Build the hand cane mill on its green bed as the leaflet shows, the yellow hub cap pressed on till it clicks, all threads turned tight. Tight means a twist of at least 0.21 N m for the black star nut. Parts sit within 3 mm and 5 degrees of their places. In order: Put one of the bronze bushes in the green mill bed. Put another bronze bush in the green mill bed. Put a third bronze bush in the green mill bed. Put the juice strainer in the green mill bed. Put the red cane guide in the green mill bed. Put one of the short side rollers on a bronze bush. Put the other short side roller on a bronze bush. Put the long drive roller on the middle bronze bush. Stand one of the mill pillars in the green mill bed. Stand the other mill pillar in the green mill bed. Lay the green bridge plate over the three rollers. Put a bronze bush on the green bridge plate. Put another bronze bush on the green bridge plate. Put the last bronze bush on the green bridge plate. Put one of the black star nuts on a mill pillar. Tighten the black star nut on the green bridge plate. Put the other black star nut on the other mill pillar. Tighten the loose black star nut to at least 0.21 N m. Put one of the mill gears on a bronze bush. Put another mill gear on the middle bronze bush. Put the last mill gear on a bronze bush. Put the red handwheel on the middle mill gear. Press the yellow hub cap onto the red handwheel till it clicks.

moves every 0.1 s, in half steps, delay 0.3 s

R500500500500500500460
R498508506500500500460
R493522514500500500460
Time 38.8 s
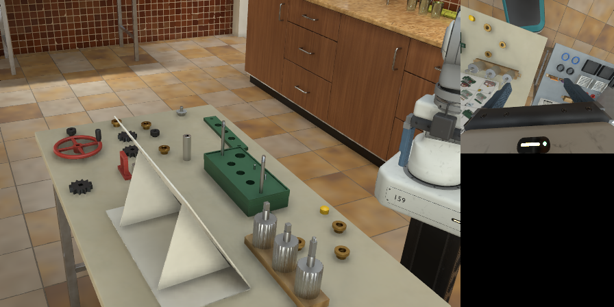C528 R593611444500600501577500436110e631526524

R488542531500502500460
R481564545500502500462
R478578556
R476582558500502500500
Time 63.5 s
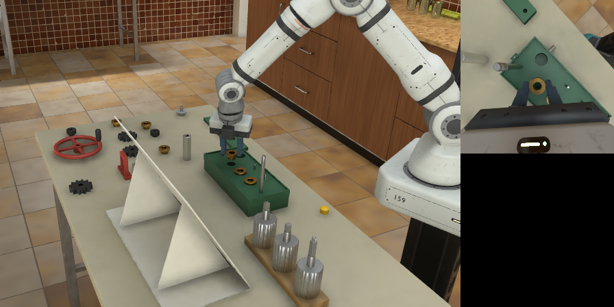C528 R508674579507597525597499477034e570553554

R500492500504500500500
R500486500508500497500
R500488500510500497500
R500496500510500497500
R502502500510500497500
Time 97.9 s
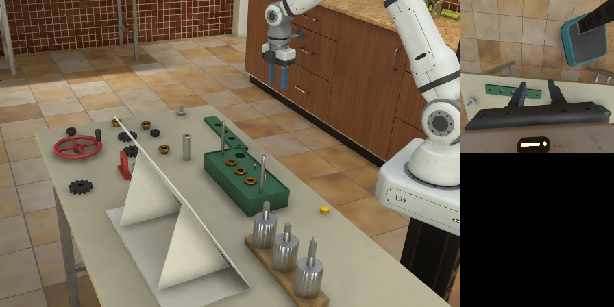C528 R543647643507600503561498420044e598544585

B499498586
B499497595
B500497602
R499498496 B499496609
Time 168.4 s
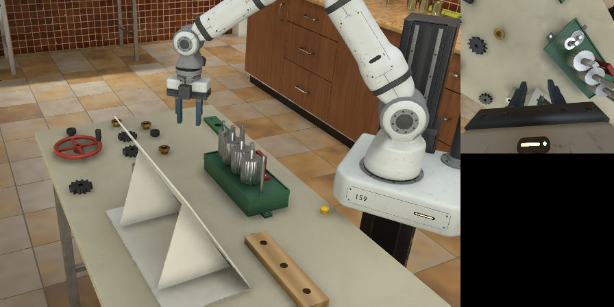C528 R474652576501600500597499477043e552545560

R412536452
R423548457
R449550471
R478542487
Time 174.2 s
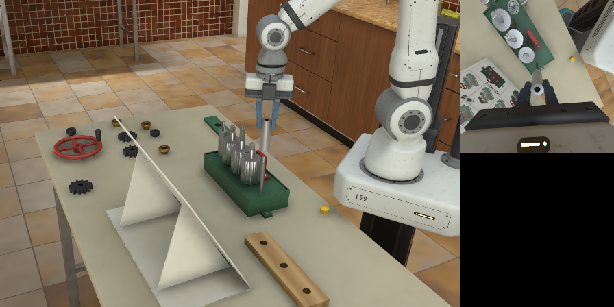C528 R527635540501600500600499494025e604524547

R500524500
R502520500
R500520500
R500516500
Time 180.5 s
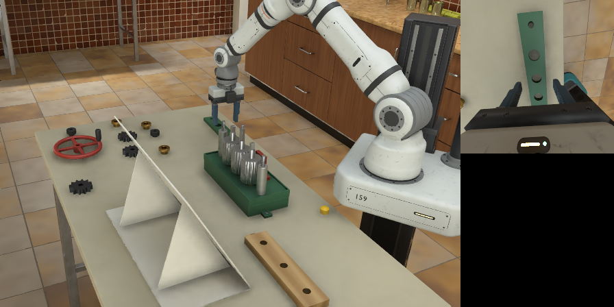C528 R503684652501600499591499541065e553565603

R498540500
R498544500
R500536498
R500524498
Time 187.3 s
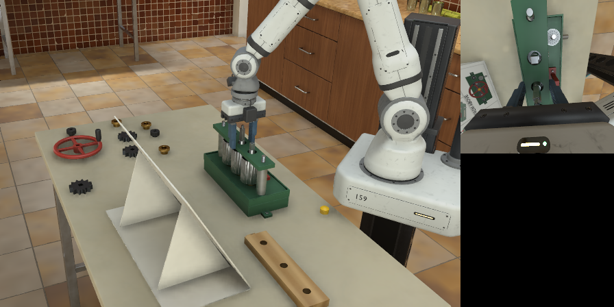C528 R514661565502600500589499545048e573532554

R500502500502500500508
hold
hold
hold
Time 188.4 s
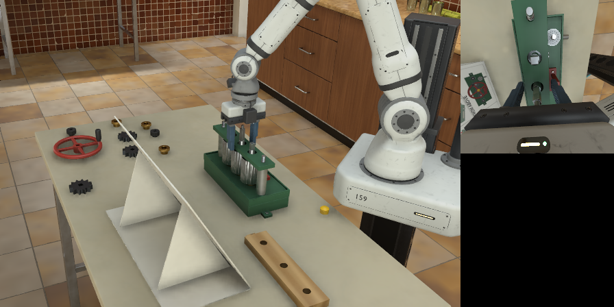C528 R514662565501600500589499545056e573532554

R493416507500502500500
R479424519500504500500
R461444533500506500500
R439476548498510498500
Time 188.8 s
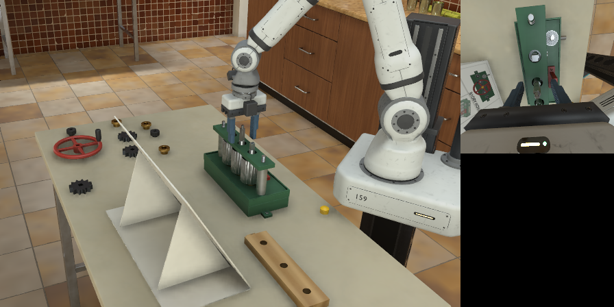C528 R514654565501600501589499545056e578530553

R425500561498512498500
R418516568500514500500
R420520568502514502500
R423526566502514502500
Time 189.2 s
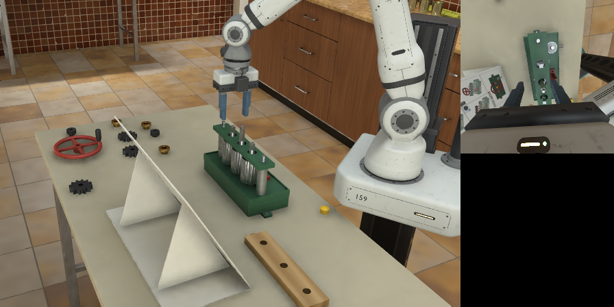C528 R506642572501600500591499541056e579529555

R421532566500514500500
R425544563500512500500
R430556557500512502500
R436564554502512502500
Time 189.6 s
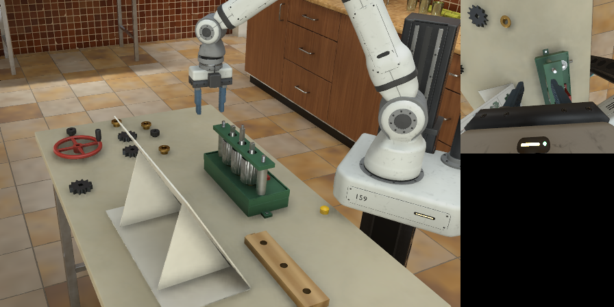C528 R489646586501600500595499532056e564538563

R439570552502510502500
R439574550502510500500
R441576549500510500500
R441574547500510502500
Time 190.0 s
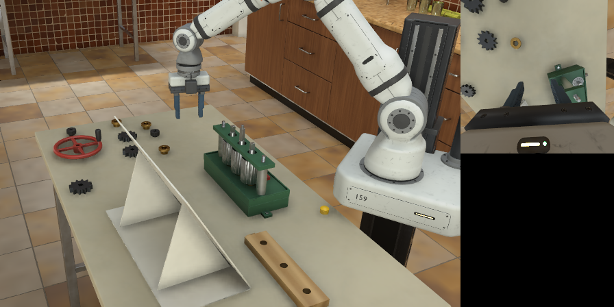C528 R474657599502600499597499523056e548550571

R446568545502510502500
R459552535502508502500
R471536522
R485516510
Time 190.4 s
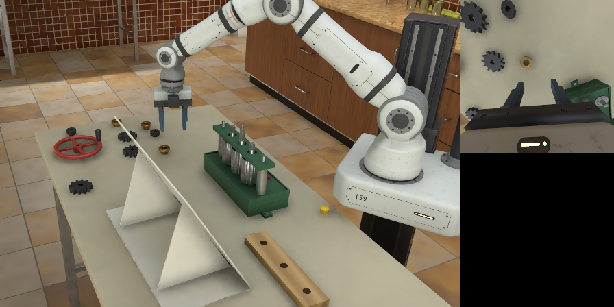C528 R460675611502600499599498515056e533572581

hold
hold
hold
R500512500500500500497
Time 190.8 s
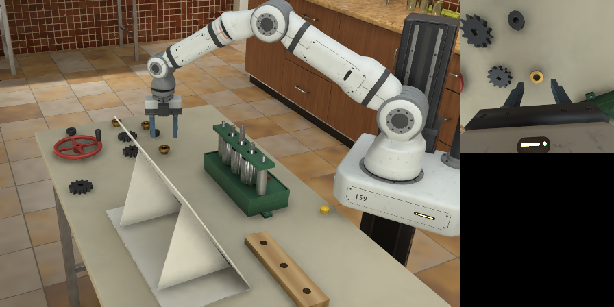C528 R455681615501600500599499512056e530579583

R500526500
R500540500
R500544500
R500538500
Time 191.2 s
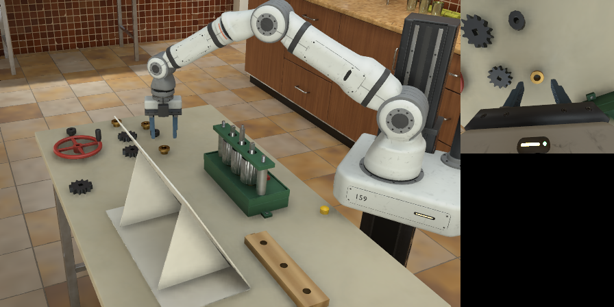C528 R455682615501600500599499512054e530579583

R500524500
R502512500
hold
R500500500
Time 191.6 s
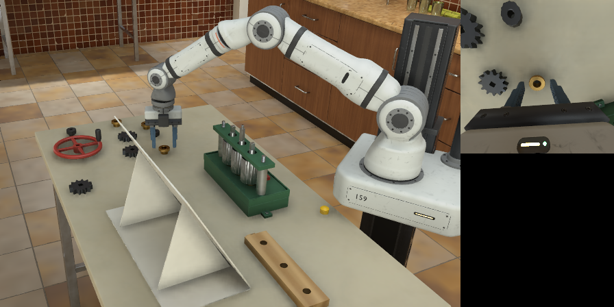C528 R455690615501600500599499512053e528583583

hold
R500500500500502500460
R500500500500502500460
R500500500500500500460
R500498500500500500460
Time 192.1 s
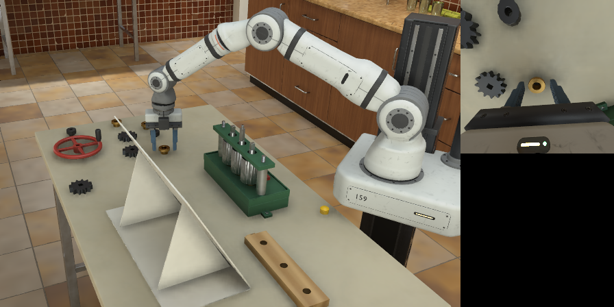C528 R455692615501600500599499512053e527584584

R500498500500500500463
hold
hold
hold
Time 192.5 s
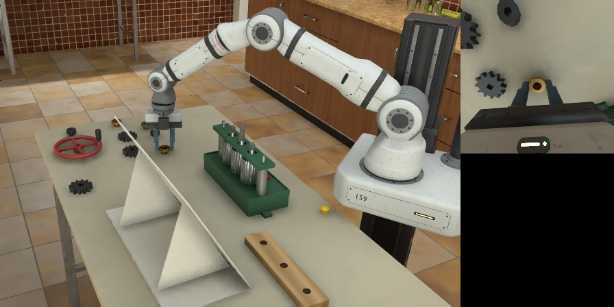C528 R455692615501600500599499512035e527584584

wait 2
R502484498
R507464495
R520438485
R536422474
R549416466
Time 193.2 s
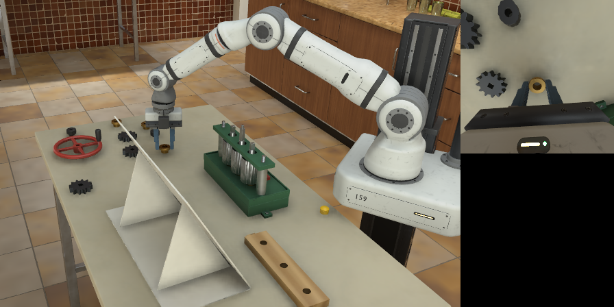C528 R455690615501600500599499512035e528583584

R558420461
R560422458
R560422458
R562422458
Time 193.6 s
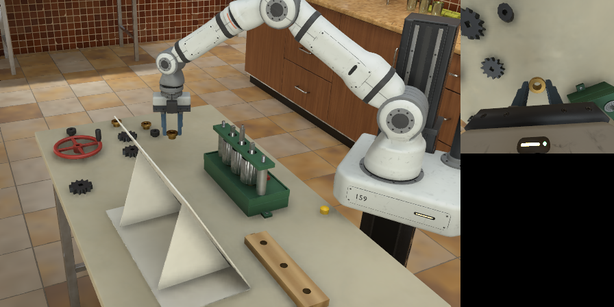C528 R463674609501600500599499512035e535569579

R562422456
R567428454
R571436451
R576450448
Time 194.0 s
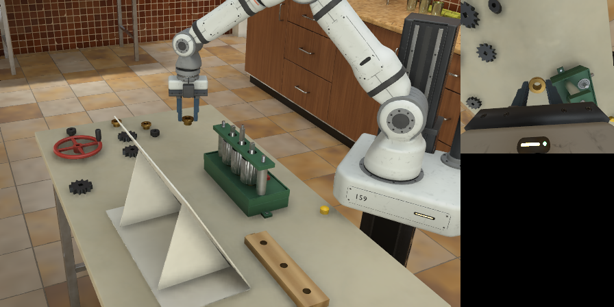C528 R476657600501600500599499512035e548551572

R580464442
R583482440
R580492444
R562502458
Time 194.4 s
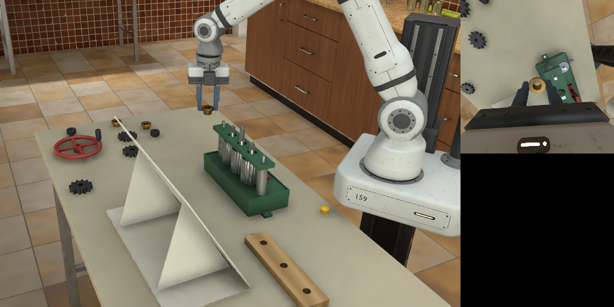C528 R493644588501600500599499512035e568535562

R540508473
R518508488
hold
hold
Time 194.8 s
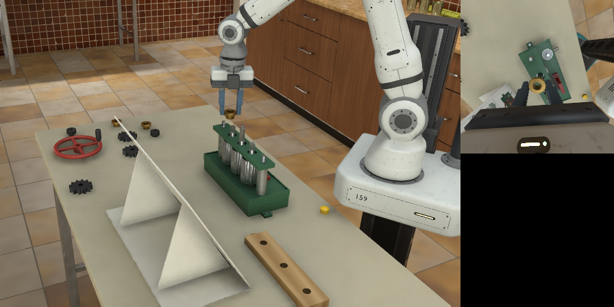C528 R506644579501600500599499512035e577531558

R500500500
hold
R500508500
R500518500
R500520500
R500514500
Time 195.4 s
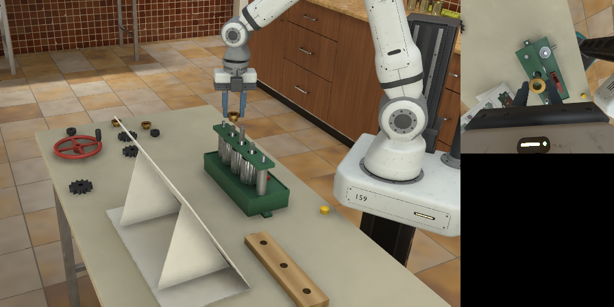C528 R508645578501600500599499512035e578530557

R500510500
R500508500
R500506500
hold
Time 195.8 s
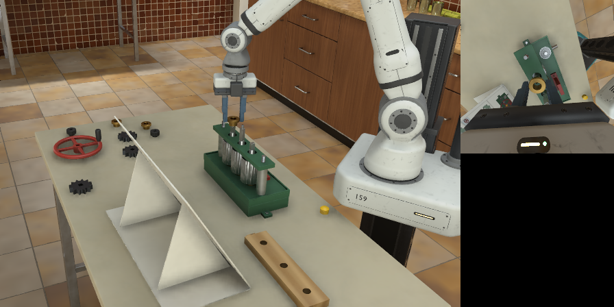C528 R508648578501600500599499512035e576531558

hold
R500498500
R500500500
R500512500
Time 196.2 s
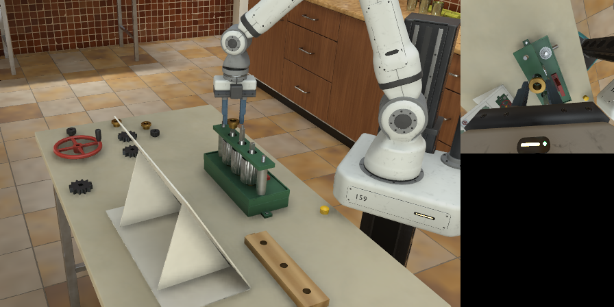C528 R508650578501600500599499512035e576531558

R500526500
R500528500
R500522500
R500518500
R500516500
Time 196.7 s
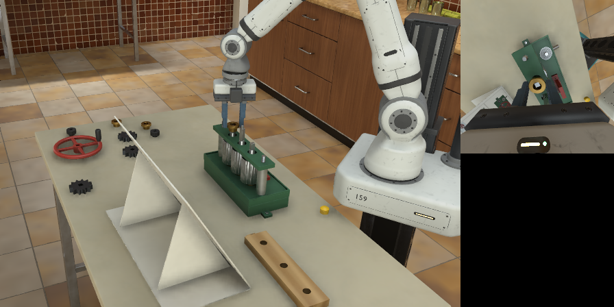C528 R508653578501600500599499512035e574532558

R500516500
R500514500
R500508500
hold
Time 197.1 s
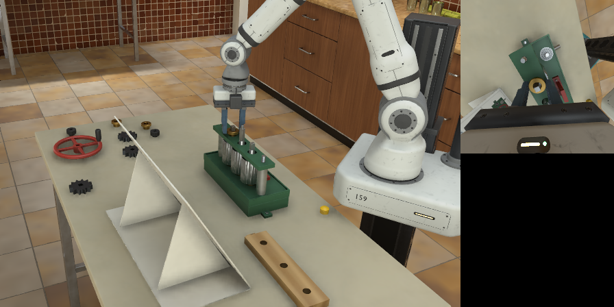C528 R508657578501600500599499512035e571533559

hold
R500502500500500500510
R500502500500500500509
hold
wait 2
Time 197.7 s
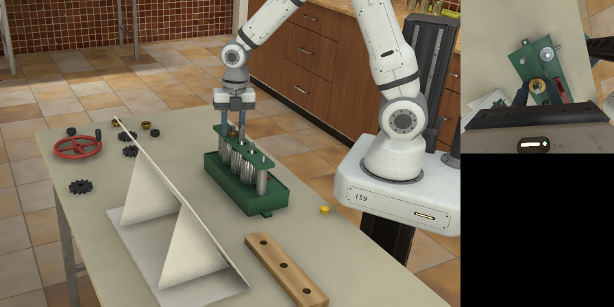C528 R508659578501600500599499511035e570534560

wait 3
R500482500
R500462502
R496442514500504500500
R490440529500510500500
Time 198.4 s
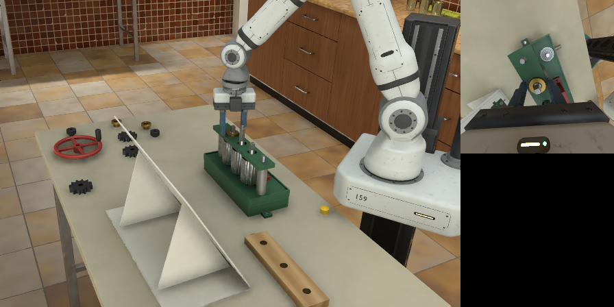C528 R508659578501600500599499511044e570534560

R480458560500522500500
R473480585500532500500
R466494602500538500500
R466498606500540500500
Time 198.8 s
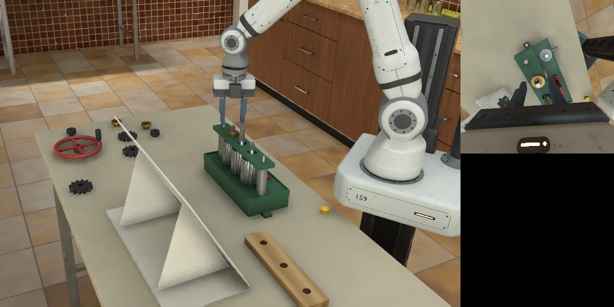C528 R506647583501600500600499506044e575532560

R466498606500538500500
R466498600502536500500
R473498579502530500500
R483500552502520500500
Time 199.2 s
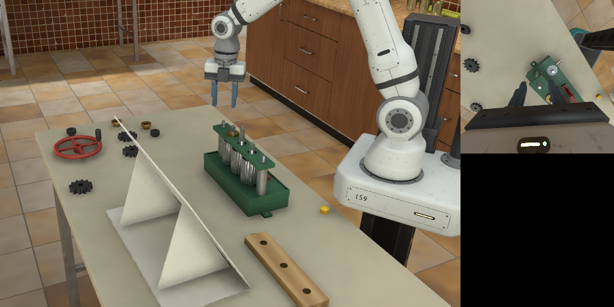C528 R500646601501600499598499482044e570535568

R490500527502510500500
hold
R500498500500500500500
hold
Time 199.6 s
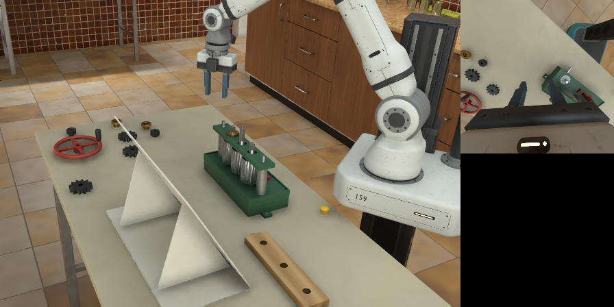C528 R494646618501600499592499461044e564541576

hold
B500500505
B500500515
B500500529
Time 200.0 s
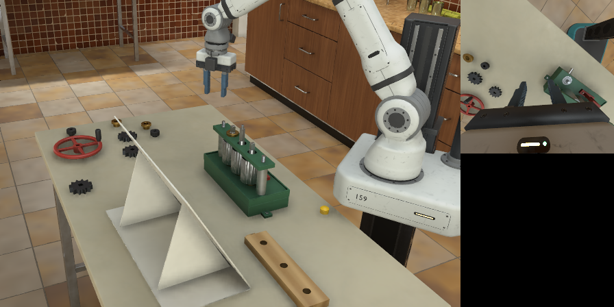C528 R494646619501600499592499460044e563542577

B500500543
R498500498 B500499556
R499500496 B499499570
B498498582
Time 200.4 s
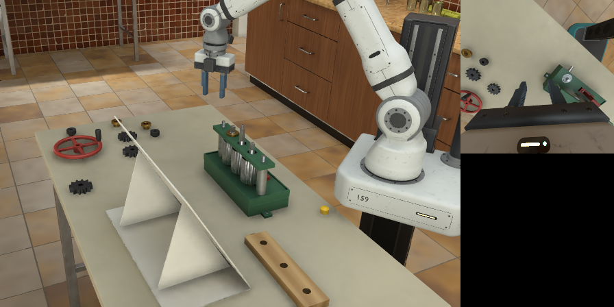C528 R492645615501600499593499463044e563542576

B498498592
R500500500 B499498602
B499497610
R500500496500498500500 B499495615
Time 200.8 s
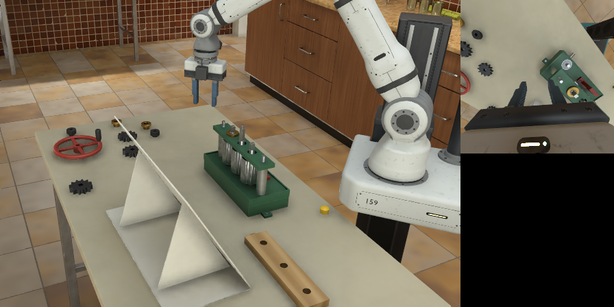C528 R486645596501600500597499476044e562542568

B500494615
B501494617
B500492615
B498489607
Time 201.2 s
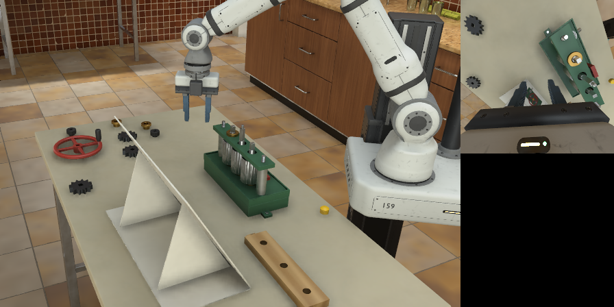C528 R483646566501600500600499499044e562542556

B500491597
B502492589
R506496494 B500488577
R491504508 B500487563
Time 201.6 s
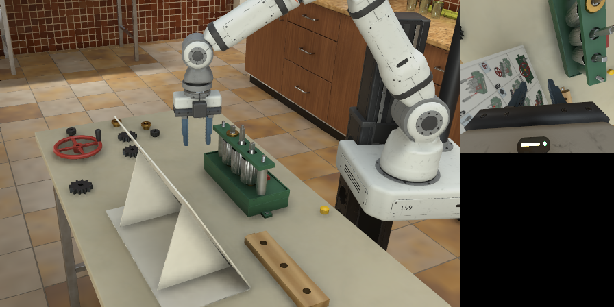C528 R485646533502600500597498524044e566542542

B502490548
R508494497 B502489539
R497502502500502500500 B503488527
hold
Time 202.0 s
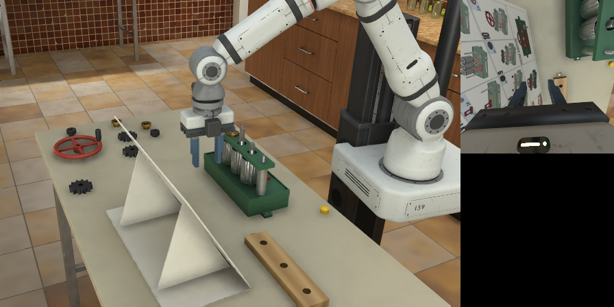C528 R493646510502600500591498541044e571542533

R504498500 B501488511
B496487506
B490488500
B485488494
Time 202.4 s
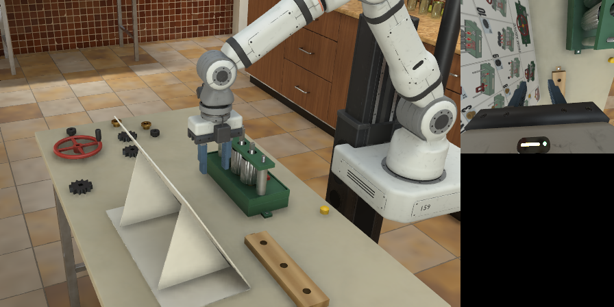C528 R497646503501600501589499545044e573542530

B479489486
B475489480
B471490476
R500498500 B467491473
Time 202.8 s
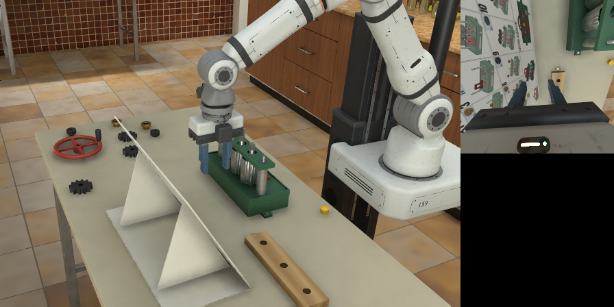C528 R496646505501600501588499548044e572542532

B463491470
B459493466
R499500503 B456494462
B454495460
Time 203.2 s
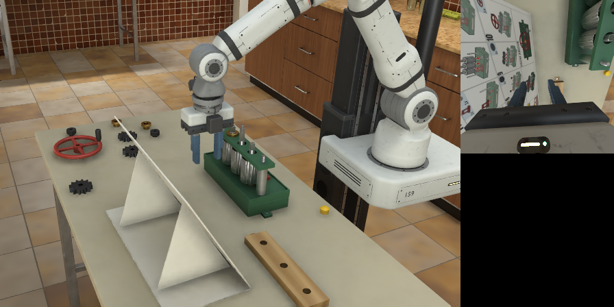C528 R491646517501600501588499548044e567542544

B451496458
B449498457
B447499458
B445500461
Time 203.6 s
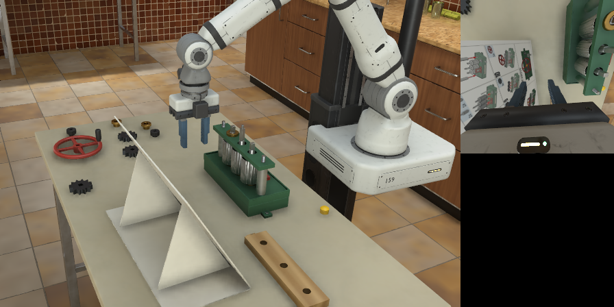C528 R482646537501600500589499546044e559542562

B445501462
B445502464
R502500499 B445503466
B445504469
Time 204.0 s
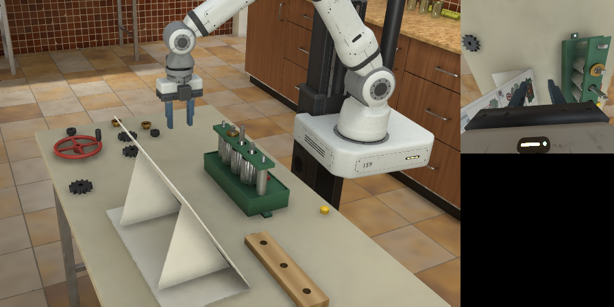C528 R471646564501600500591499542044e549542585

B445505472
B447506475
B449506479
B451506485
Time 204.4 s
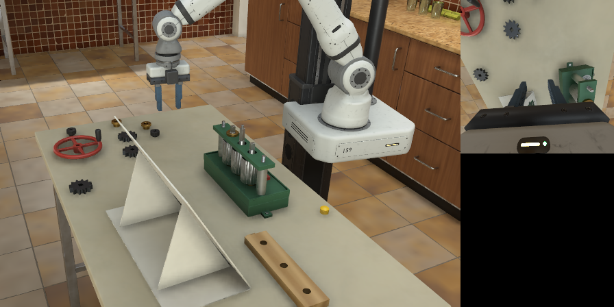C528 R461646593501600500593499537044e540542609

R500500497 B454507490
R500500497 B457507494
B461506501
B464506506
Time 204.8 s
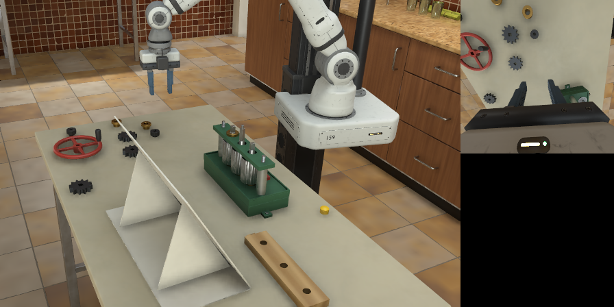C528 R452646622501600500595499532044e532542634

B468506507
B472506509
B476507511
B481507511
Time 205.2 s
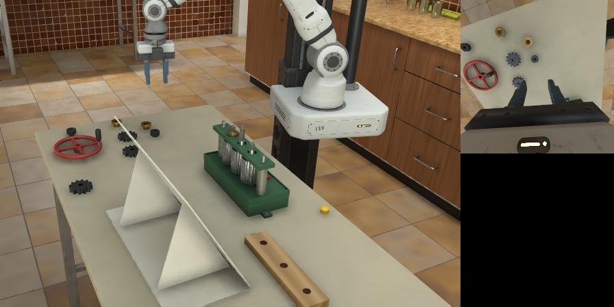C528 R446646642501600500596499528044e527542652

B485507510
B489507510
hold
hold
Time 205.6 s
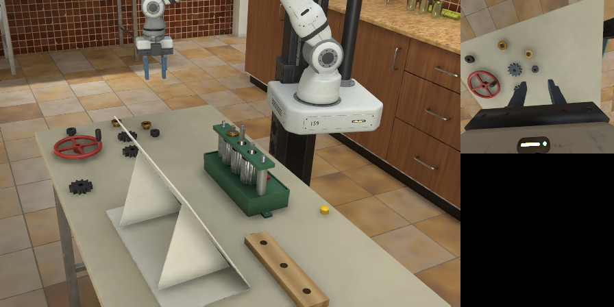C528 R444646652501600500596499527044e525542662

hold
hold
hold
hold
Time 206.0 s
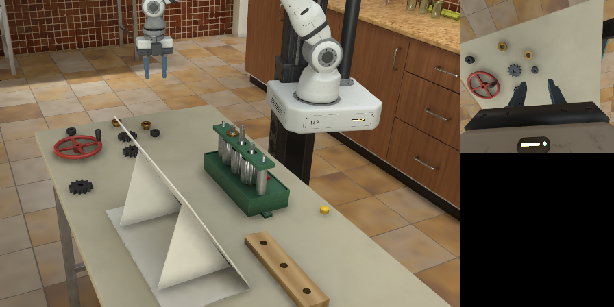C528 R445646652501600500596499528044e525542664

hold
hold
hold
R496514504500500500509 B500500500
